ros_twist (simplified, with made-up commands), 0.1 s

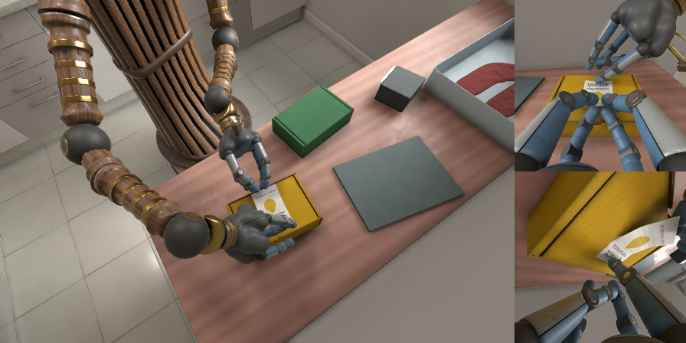R 825 -426 882, 37 52 -77, 35 69 63, 0, tips 0 26 161, 31 2 190, -1 35 190, -32 3 190. L 708 -348 892, 82 -48 -31, -17 -73 67, 12, tips 0 17 179, 17 0 179, -1 -15 178, -16 0 178. Base. Camera 925 -576 1575, -32 34 -89, 82 57 -8

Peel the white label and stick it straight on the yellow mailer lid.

right_twist: {linear: {x: 0.000, y: 0.000, z: 0.000}, angular: {x: 0.00, y: 0.00, z: 0.00}}
right_gripper: {position: 0.000}
right_thumb: {thumb_x: 0.000, thumb_y: 0.000, thumb_z: 0.000}
right_index: {index_x: 0.000, index_y: 0.000, index_z: 0.000}
right_middle: {middle_x: 0.000, middle_y: 0.000, middle_z: 0.000}
right_ring: {ring_x: 0.000, ring_y: 0.000, ring_z: 0.000}
left_twist: {linear: {x: -0.017, y: 0.010, z: -0.007}, angular: {x: 0.00, y: 0.00, z: 0.00}}
left_gripper: {position: 0.014}
left_thumb: {thumb_x: 0.000, thumb_y: 0.000, thumb_z: 0.000}
left_index: {index_x: 0.000, index_y: 0.000, index_z: 0.000}
left_middle: {middle_x: 0.005, middle_y: -0.010, middle_z: 0.003}
left_ring: {ring_x: 0.000, ring_y: 0.000, ring_z: 0.000}
cmd_vel: {linear: {x: 0.000, y: 0.000}, angular: {z: 0.00}}
